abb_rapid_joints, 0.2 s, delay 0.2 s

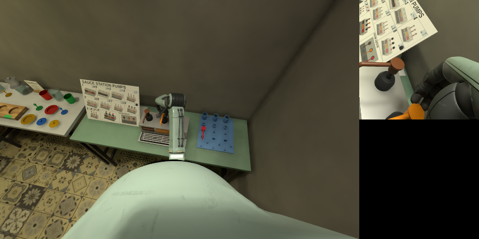R joints 7 16 101 19 -83 -30, 659 12 209, 5 -1 -100, 90 44 4, 27, tips 19 34 148, 31 79 150, 8 79 150, -13 52 67. Torso joints 737. Base. Head -8 56. Camera 100 -10 945, 55 -8 -83, -14 -99 0
MoveAbsJ [7.1,16.1,101.4,19.3,-82.7,-29.9], vmax, fine, tool0;
g_MoveTo 26.6;
Set_thumb [19.5,33.5,148.3];
Set_index [30.8,79.2,149.6];
Set_middle [7.5,79.4,149.9];
Set_ring [-13.4,51.6,67.5];
Set_torso [736.5];
Set_base [0.0,0.0,0.0];
Set_head [-8.1,56.0];

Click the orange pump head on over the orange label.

MoveAbsJ [7.3,17.2,103.5,19.3,-85.9,-29.0], vmax, fine, tool0;
g_MoveTo 45.0;
Set_thumb [19.4,23.1,148.9];
Set_index [30.8,90.3,149.6];
Set_middle [7.5,89.5,149.9];
Set_ring [-13.5,50.6,73.5];
Set_base [0.1,0.0,0.0];
